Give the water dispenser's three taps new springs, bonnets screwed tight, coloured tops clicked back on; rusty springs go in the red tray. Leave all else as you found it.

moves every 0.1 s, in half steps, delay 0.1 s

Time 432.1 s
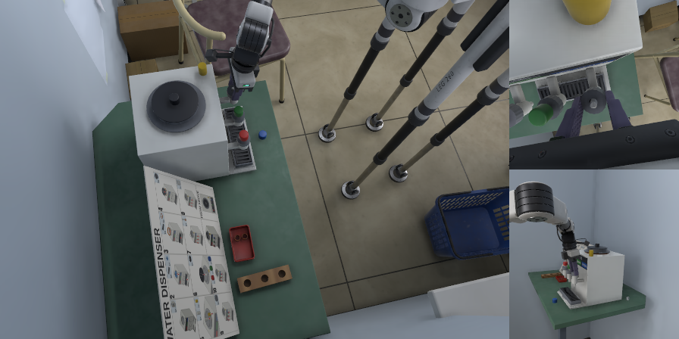C570 R493739397480598496479500598035e535663483

hold
R498480500
R498458500
R504440500
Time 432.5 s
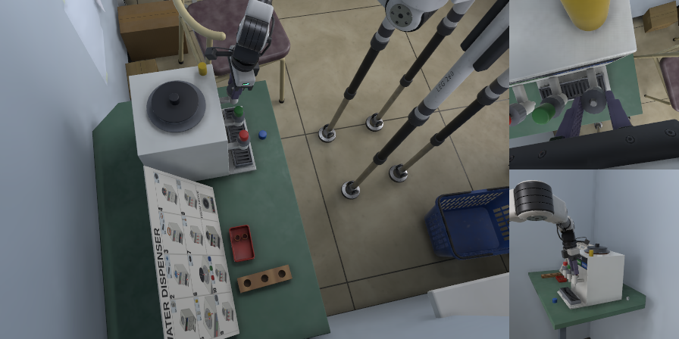C570 R493736397480598496479500598035e535662483

R512436501
R534452500
R557478498
R560514485
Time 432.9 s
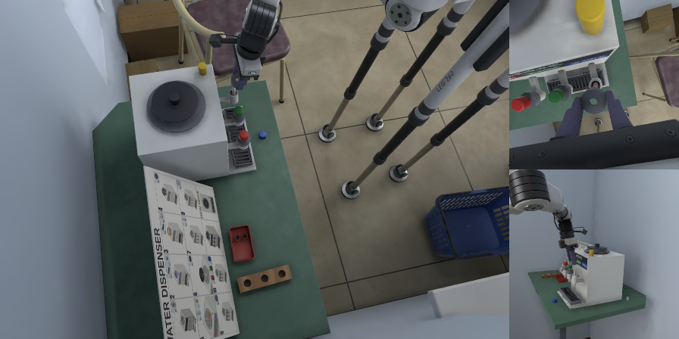C570 R498725397479598496479500598035e538656484

R550546467
R540572452
R535586444
R531590439e448548444
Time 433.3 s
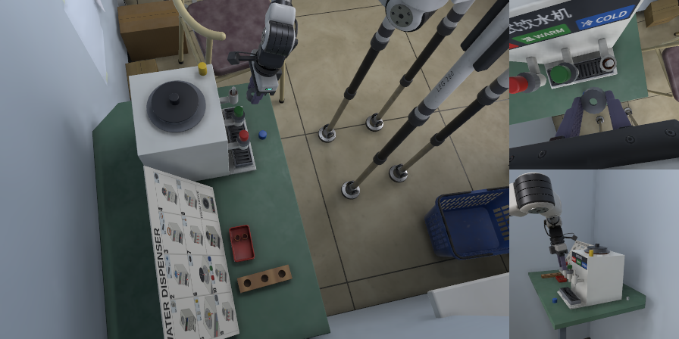C570 R509738388480598496479500598035e532659478

R531590439e449558436
R531590439
R531588439
R531586441
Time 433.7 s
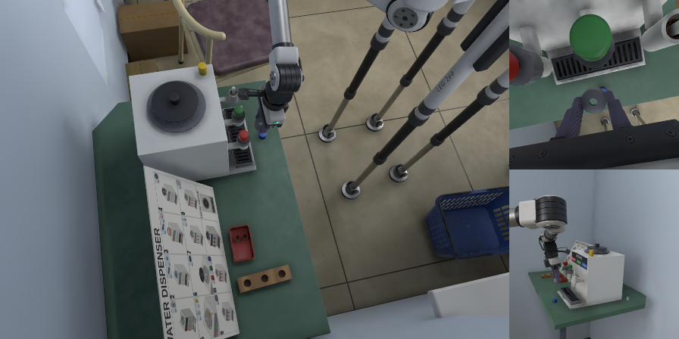C570 R516757375480598496479500598035e522671463

R528580447
R520570462
R513562475
R508554487
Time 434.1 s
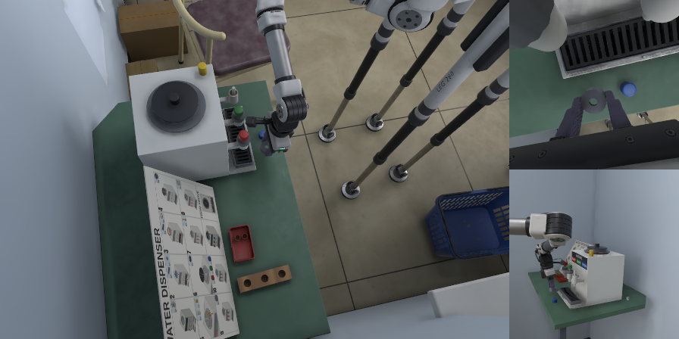C570 R520771367480598496479500598035e518680453

R503546494
R500530498e500526498
R500514500500500502511
hold
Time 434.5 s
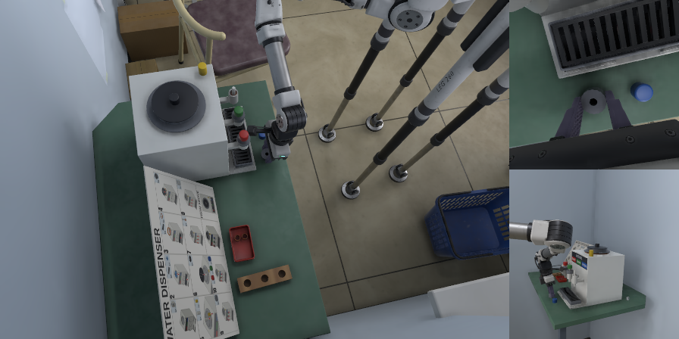C570 R521780365479598496479500598035e517687450

R500502500500500500500
hold
hold
hold
hold
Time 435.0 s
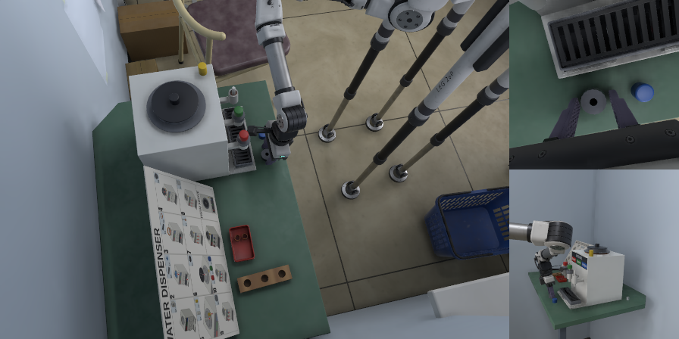C570 R521780365479598496479500598046e517687450

R500482500
R500458502
R497432508
R494416515500500500478
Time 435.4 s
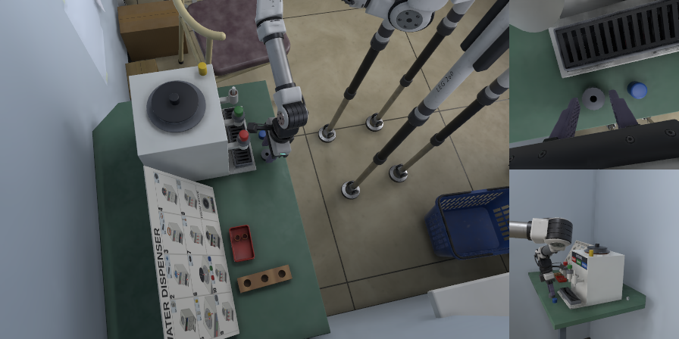C570 R520772366479598495479500598046e517682452

R487410529
R481410542
R476412552e532444570
R475416558e538452573
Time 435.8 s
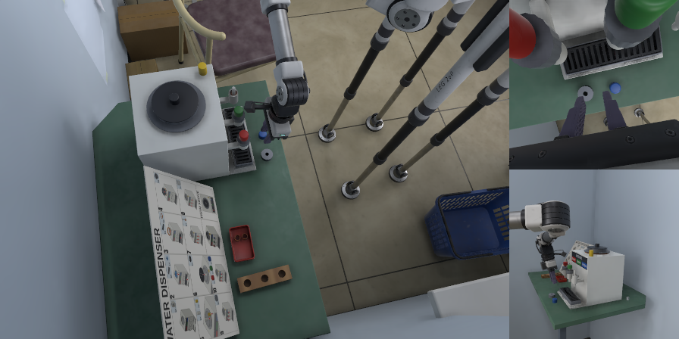C570 R517753374479598495479500598024e522668463

R473420561
R471422561
R461426560
R449434559
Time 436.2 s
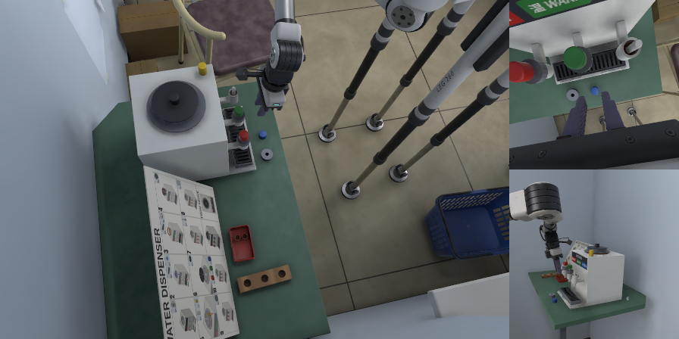C570 R510736387479598495479500598024e532659478

R436450551
R427468542
R436484529
R454494517
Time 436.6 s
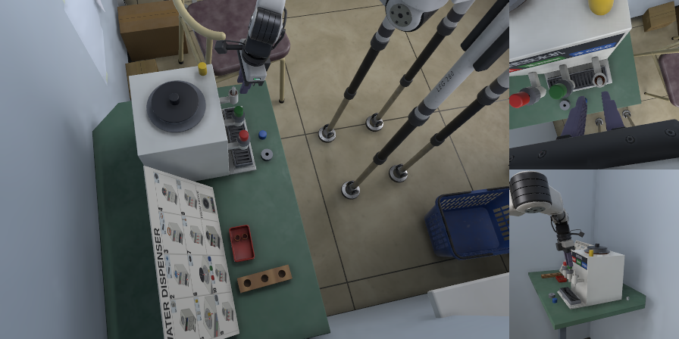C570 R496728396479598495479500598024e537657484

R477500507
hold
R500500500500500500500
hold
R500502500
R500512500
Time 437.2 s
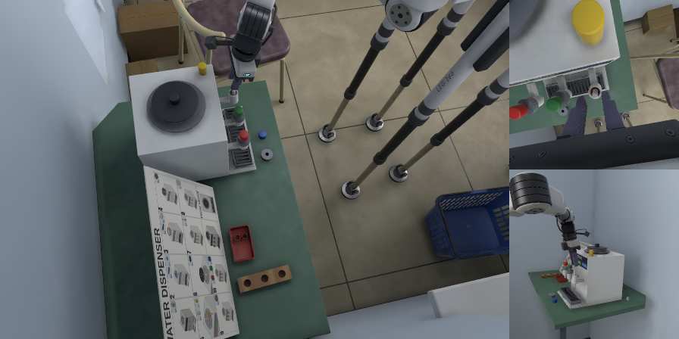C570 R493728397480598496479500598024e537658484

R500524498
R500532498
R500534500
R500534500
